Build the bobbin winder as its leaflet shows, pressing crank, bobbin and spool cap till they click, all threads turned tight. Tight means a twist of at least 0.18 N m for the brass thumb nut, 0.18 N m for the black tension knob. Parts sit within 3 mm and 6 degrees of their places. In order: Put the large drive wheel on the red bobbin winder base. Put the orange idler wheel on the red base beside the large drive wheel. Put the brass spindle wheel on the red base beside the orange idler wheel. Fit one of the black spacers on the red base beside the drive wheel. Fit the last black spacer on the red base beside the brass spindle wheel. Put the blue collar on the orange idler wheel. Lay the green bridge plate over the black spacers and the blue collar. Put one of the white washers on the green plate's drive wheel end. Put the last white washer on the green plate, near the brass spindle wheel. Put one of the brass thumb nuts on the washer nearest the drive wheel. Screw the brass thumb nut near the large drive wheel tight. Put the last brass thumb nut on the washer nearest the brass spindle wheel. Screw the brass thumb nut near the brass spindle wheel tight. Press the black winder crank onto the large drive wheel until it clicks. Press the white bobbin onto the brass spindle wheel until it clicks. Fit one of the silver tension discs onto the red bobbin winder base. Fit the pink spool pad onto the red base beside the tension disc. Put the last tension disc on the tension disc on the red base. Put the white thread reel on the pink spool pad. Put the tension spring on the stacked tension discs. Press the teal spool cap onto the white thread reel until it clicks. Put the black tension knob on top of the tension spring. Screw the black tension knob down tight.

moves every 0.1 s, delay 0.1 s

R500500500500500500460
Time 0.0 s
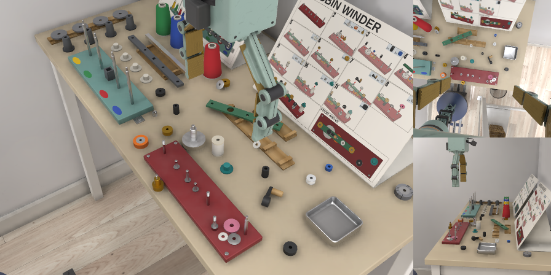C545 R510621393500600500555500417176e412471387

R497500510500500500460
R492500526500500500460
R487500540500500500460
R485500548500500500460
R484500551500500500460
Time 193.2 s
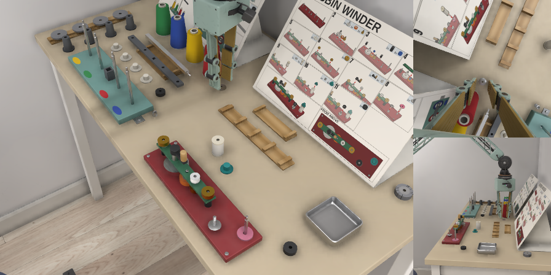C545 R511682492500600500434500425037e429527445

hold
R501506499
R502512498
R502512498
hold
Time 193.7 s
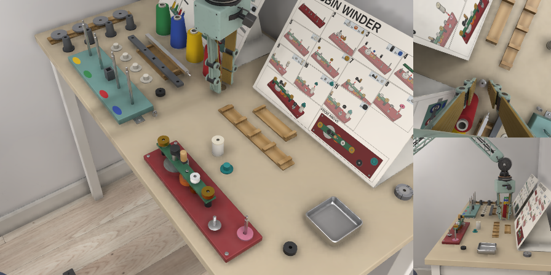C545 R512686492500600500434500425037e430528445

hold
R500501500500500500483
hold
hold
hold
hold
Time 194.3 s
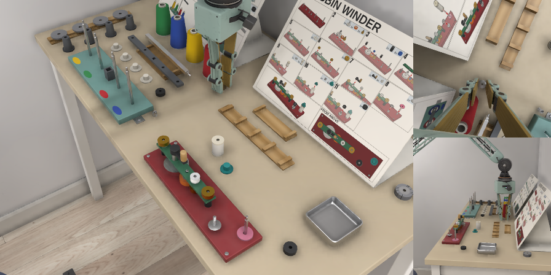C545 R512686491500600500434500425023e431529445

hold
R500499500
R500497500
R500487496
R499474488
R499470475
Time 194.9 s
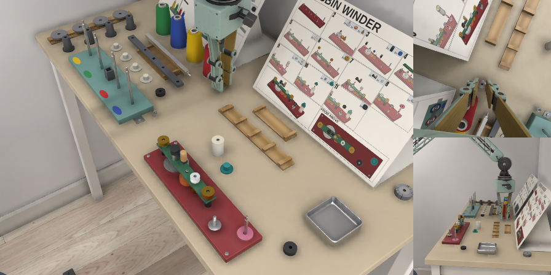C545 R512683490500600500434500425023e430528445

R498479460
R498490448
R497493445
R497494445
R497495446
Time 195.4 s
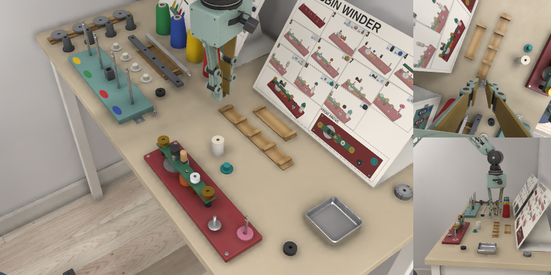C545 R510674466501600501434502425023e426516430

R497495445
R497495445
R497495445
R497495445
R497495446
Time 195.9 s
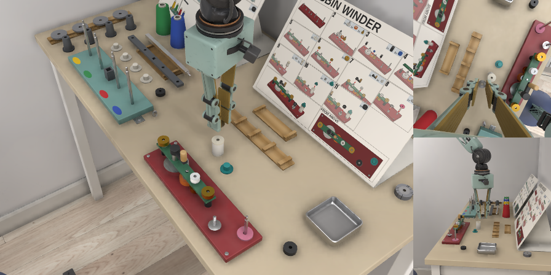C545 R509671440501600502434502425023e424508413

R497494446
R497495445
R498495445
R497495445
R497495445
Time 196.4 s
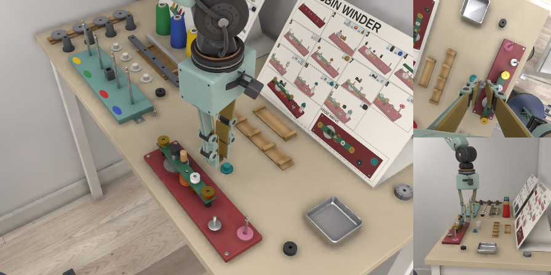C545 R507668408500600502434502425023e422503397

R497495445
R498495446
R498500453
R499511465
R500515479
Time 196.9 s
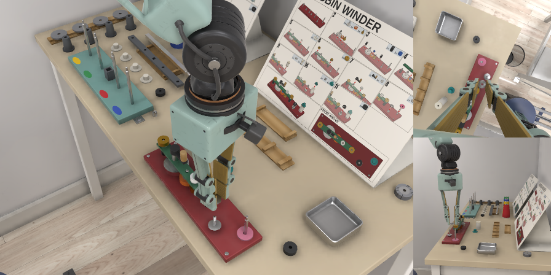C545 R505667380500600502434502425023e420500381

R500509492
hold
R500500501
hold
R500500500499500500500
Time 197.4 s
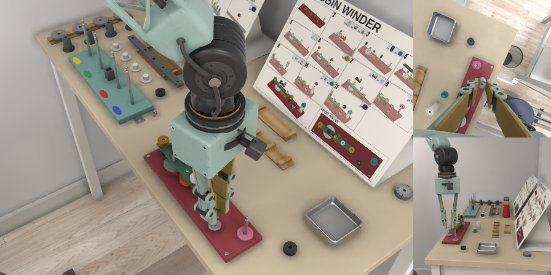C545 R505671377500600501434500425023e422502378

R500500500
R500503500
R500505500
R500508500
R500509501
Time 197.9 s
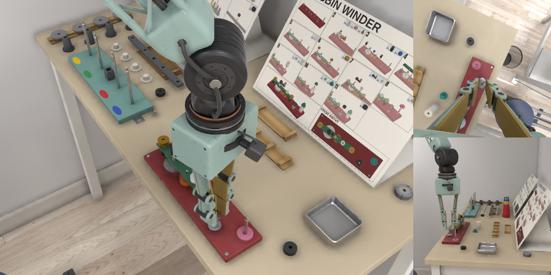C545 R505672377500600500434500425023e423502379

hold
R500502500
hold
hold
R500505500
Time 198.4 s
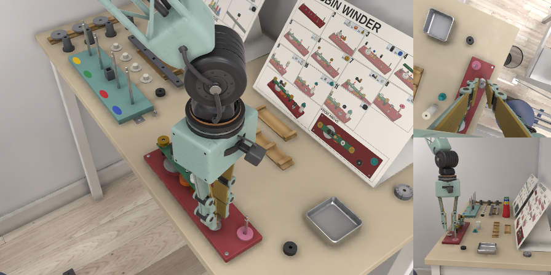C545 R505674377500600500434500425023e424503379

R500510500
R500512500
R500509500
R501506500
R501505500500500500514
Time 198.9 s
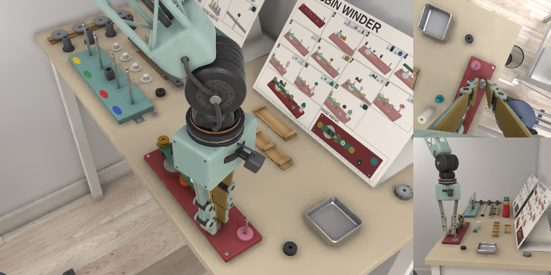C545 R505679377500600500434500425023e426505379

R500502500
hold
hold
hold
hold
R500497500
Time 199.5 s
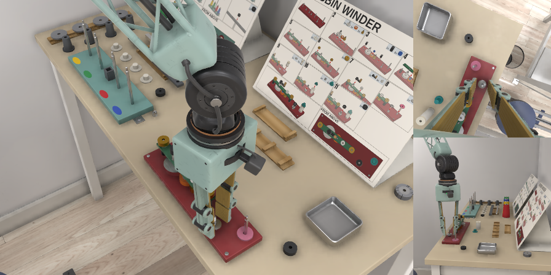C545 R505679377500600500434500425037e427506379

R500484500
R500471503
R500467516
R501474531500500500503
R502486543
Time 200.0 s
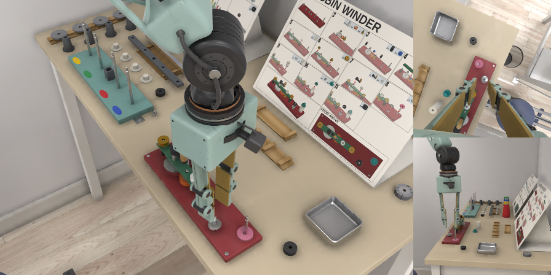C545 R505668381501600500434500425037e422501380

R503495548
R503501550
R502501550
R502500550
R503501550
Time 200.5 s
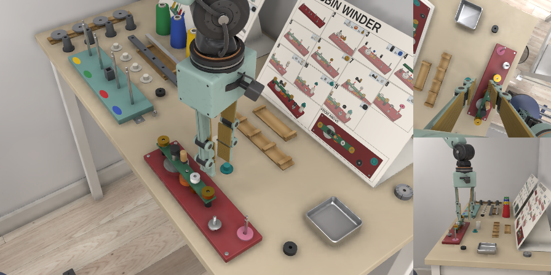C545 R506666407500600499434499425040e420501394

R503502550
R502504547
R501513535
R501520521
R501516509
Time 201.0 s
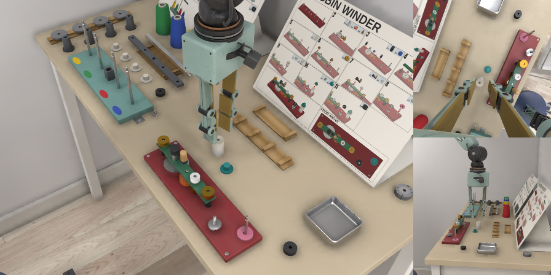C545 R508669430500600498434499425040e422505408

R500506502
hold
hold
R500508500
R500516500
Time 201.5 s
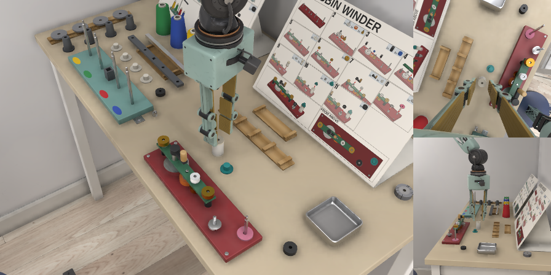C545 R508672431500600500434500425040e424507409

R500520500
R500516500
R500510500
R500505500
hold
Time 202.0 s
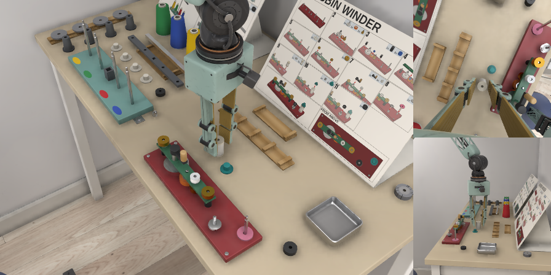C545 R508680431500600500434500425040e428511410

hold
hold
R500499500500500500478
hold
hold
hold
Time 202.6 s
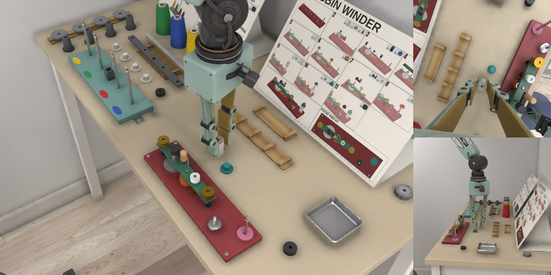C545 R508680431500600500434500425027e428511410

hold
hold
R501494496
R503482488
R505475476
R507479463
